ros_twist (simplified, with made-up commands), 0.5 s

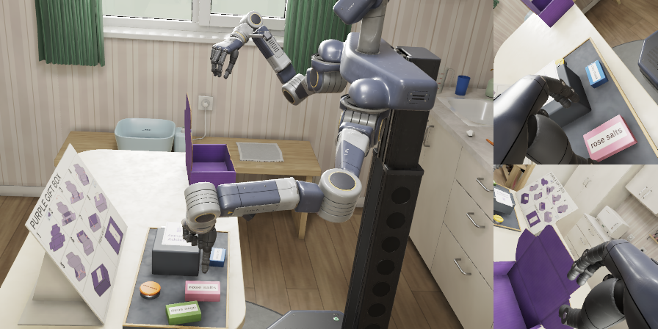R 421 -379 1177, 22 27 -94, 61 71 35, 34, tips 15 22 124, 23 71 125, 6 72 125, -10 40 65, -21 39 59. L 479 425 968, 0 0 -100, -1 100 0, 80, tips 15 1 124, 24 -94 125, 6 -95 125, -10 -40 66, -21 -39 59. Base. Camera 519 1554 1747, -10 -90 -43, -99 7 7

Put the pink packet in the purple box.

right_twist: {linear: {x: 0.000, y: 0.000, z: 0.000}, angular: {x: 0.00, y: 0.00, z: 0.00}}
right_gripper: {position: 0.034}
right_thumb: {thumb_x: 0.000, thumb_y: 0.000, thumb_z: 0.000}
right_index: {index_x: 0.000, index_y: 0.000, index_z: 0.000}
right_middle: {middle_x: 0.000, middle_y: 0.000, middle_z: 0.000}
right_ring: {ring_x: 0.000, ring_y: 0.000, ring_z: 0.000}
right_little: {little_x: 0.000, little_y: 0.000, little_z: 0.000}
left_twist: {linear: {x: -0.001, y: 0.000, z: -0.044}, angular: {x: 0.00, y: 0.00, z: 0.00}}
left_gripper: {position: 0.074}
left_thumb: {thumb_x: 0.000, thumb_y: -0.008, thumb_z: 0.000}
left_index: {index_x: 0.000, index_y: 0.000, index_z: 0.000}
left_middle: {middle_x: 0.000, middle_y: 0.010, middle_z: 0.000}
left_ring: {ring_x: 0.001, ring_y: -0.001, ring_z: -0.003}
left_little: {little_x: 0.000, little_y: 0.000, little_z: 0.000}
cmd_vel: {linear: {x: 0.000, y: 0.000}, angular: {z: 0.000}}
